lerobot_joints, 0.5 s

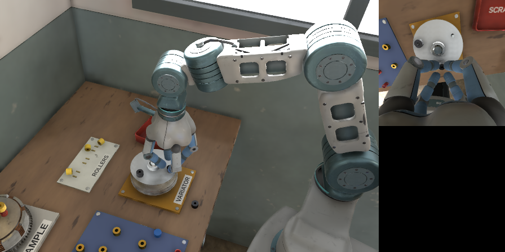R joints 89 -110 19 96 0 66 155, 430 -26 107, 0 0 -100, -69 -72 0, 20, tips 0 -20 157, 19 0 157, 0 19 157, -19 0 157. Torso joints 486. Camera 130 449 764, 34 -64 -69, -86 -52 5
{"j1.pos": 89.0, "j2.pos": -109.9, "j3.pos": 18.6, "j4.pos": 95.9, "j5.pos": -0.1, "j6.pos": 65.5, "j7.pos": 154.7, "grip.pos": 13, "thumb_x.pos": 0.0, "thumb_y.pos": -20.1, "thumb_z.pos": 156.9, "index_x.pos": 19.4, "index_y.pos": 0.0, "index_z.pos": 156.7, "middle_x.pos": 0.0, "middle_y.pos": 19.1, "middle_z.pos": 157.0, "ring_x.pos": -19.1, "ring_y.pos": 0.0, "ring_z.pos": 156.7, "t1.pos": 485.6}

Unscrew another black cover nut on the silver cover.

{"j1.pos": 89.1, "j2.pos": -109.9, "j3.pos": 18.9, "j4.pos": 96.3, "j5.pos": -0.1, "j6.pos": 64.9, "j7.pos": 154.7, "grip.pos": 13, "thumb_x.pos": 0.0, "thumb_y.pos": -20.1, "thumb_z.pos": 157.2, "index_x.pos": 19.7, "index_y.pos": 0.0, "index_z.pos": 157.7, "middle_x.pos": 0.0, "middle_y.pos": 19.5, "middle_z.pos": 157.6, "ring_x.pos": -20.4, "ring_y.pos": 0.0, "ring_z.pos": 157.4, "t1.pos": 485.6}
